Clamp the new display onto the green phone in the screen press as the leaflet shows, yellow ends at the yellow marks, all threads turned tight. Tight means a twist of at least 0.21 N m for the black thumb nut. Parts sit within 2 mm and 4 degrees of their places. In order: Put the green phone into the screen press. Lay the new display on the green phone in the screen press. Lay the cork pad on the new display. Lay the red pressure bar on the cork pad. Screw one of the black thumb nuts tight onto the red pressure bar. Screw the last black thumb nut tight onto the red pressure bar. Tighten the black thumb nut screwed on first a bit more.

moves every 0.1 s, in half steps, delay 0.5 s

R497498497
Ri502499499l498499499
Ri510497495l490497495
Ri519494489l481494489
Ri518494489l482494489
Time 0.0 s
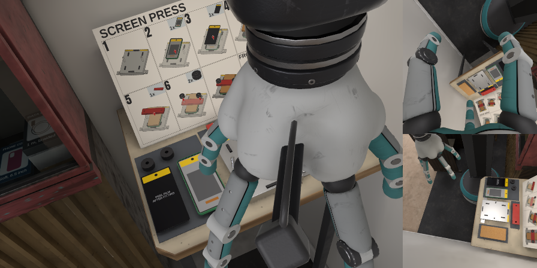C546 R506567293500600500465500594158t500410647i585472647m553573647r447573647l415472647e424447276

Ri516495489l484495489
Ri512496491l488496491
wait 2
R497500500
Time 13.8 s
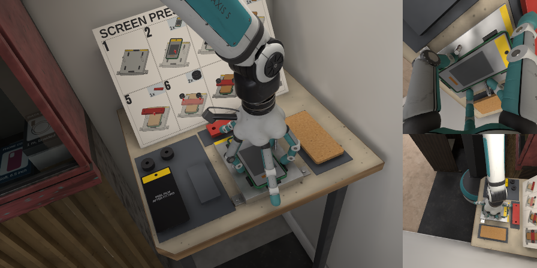C546 R507638363500600500592500540080t500450647i610464632m527538647r473538646l387463629e457496322

R418466469t500498500i502499498m501502500r498502500l497499497
R403486463501504502500
R399496461i504499496
R399498461498504501500
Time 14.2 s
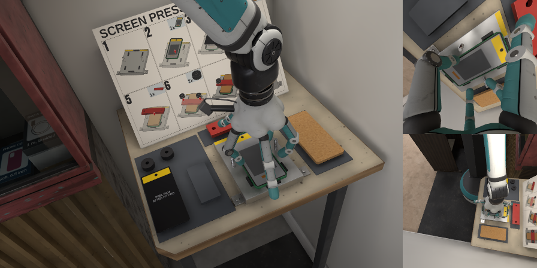C546 R504629362501600500592499540075t500454647i609465632m527537646r473537646l389464631e453487320

R399498461498504501500
R400502463i502499498
R404510462500502500500
R419524467
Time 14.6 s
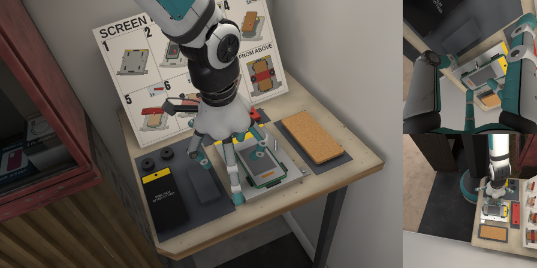C546 R485624355501600501593499537079t500452647i609465633m528538646r472539646l388464630e445475317

R441540475i504499496
R466546487
R484542493
R495526497
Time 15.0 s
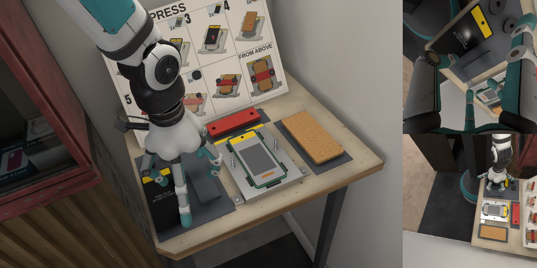C546 R464625347501600500594499535079t500452647i608465633m528538646r472539646l388464630e437469317

R499510496
hold
hold
R499498498
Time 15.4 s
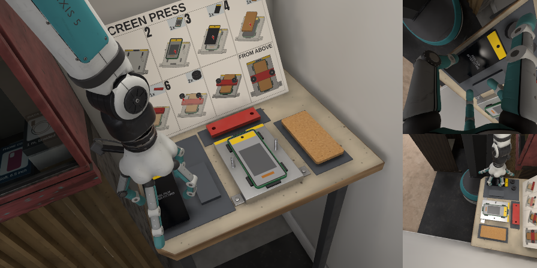C546 R455634344501600500594499535079t500452647i609465633m528538646r472539646l388464630e437473322

R498506501
R497518503
R497526503
R497526500
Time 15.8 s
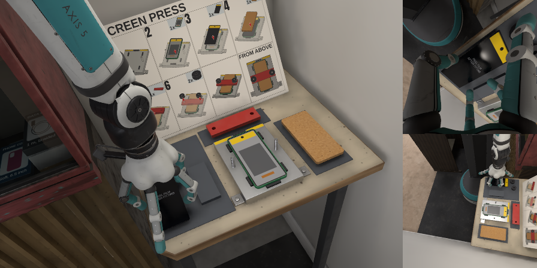C546 R455636344501600500594500535079t500452647i609465633m528538646r472539646l388464630e438475323

R499518498
R500508497
hold
hold
Rt500503500m498498500r502498500l499499499
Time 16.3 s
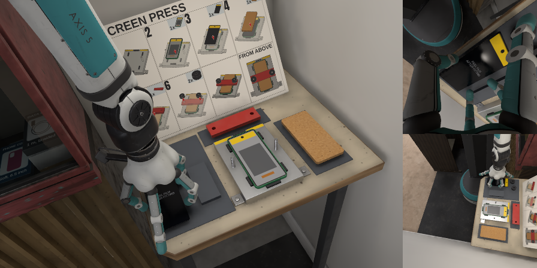C546 R455640345500600500594500535079t500452647i609465633m528538646r472539646l388464630e440479326

Rt500502500m499499500r501499500
Rt500503500i502499498m499498500r501498500l501500501
Rt500503499i501500499m499498500r501498500l503501502
Ri500500499l503501503
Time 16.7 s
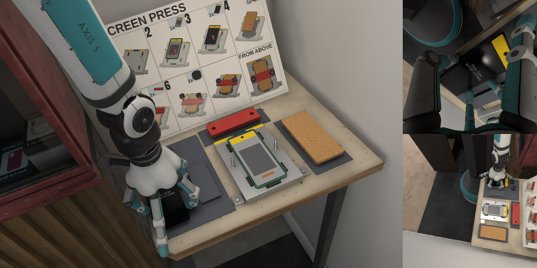C546 R455642345501600500594500535077t500454647i608465633m527538646r472538646l388463630e440480326

Rl503501502
Ri501499499m499498500l504502504
Ri502499498l503501503
Rl503501503
R499488498l500500499
R499470498
R506448501l499500499
R517432505r501498500l502501502
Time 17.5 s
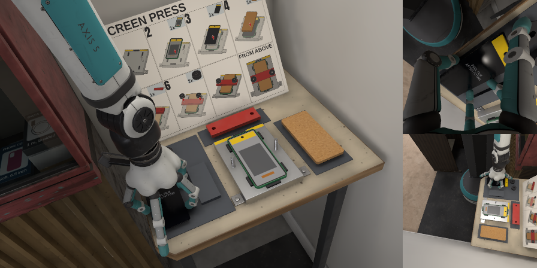C546 R455642345501600500594500535077t500454646i605466636m527538647r473538646l393465634e440480326

R537434511
R563452521
R580472528
R585488529
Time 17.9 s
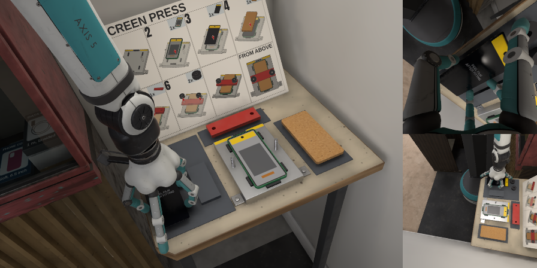C546 R455638345501600500594499535077t500454646i604466637m527538647r473538646l394466635e438475324

R585496529
R585498529500500500500
R586498530
R586498530
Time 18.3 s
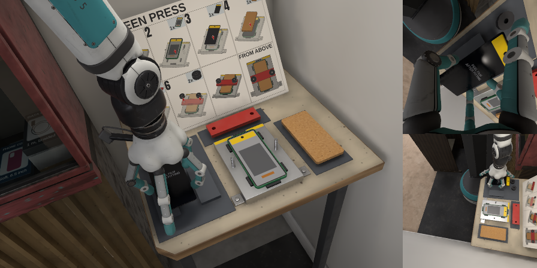C546 R465626348501600500594499535076t500454646i604466637m527537647r473538647l396466637e438471318

R584500527
R577502525
R563508521
R543514514
